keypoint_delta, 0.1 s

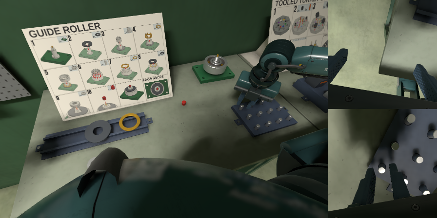R 290 417 358, 8 99 13, 85 0 -53, 24. L -416 320 79, 0 100 0, 96 0 29, 110. Base. Head -17 52. Camera 466, 0 78 62, 100 0 0

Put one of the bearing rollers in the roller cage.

R499511500501500500501500500 L500500500 B500500500
